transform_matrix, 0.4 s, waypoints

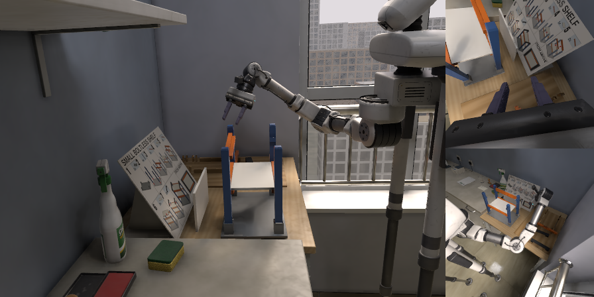R 738 -228 275, 38 52 -76, 92 -19 33, 45. Base. Camera 596 1189 579, 12 -95 -28, -99 -11 -5
matrix: -0.031 0.925 0.380 0.738 0.831 -0.188 0.524 -0.228 0.556 0.331 -0.763 0.275; gripper: 0.045
base: 0.000 0.000 0.000

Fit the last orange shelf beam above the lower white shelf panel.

matrix: -0.027 0.980 0.198 0.744 0.922 -0.053 0.383 -0.358 0.386 0.193 -0.902 0.200
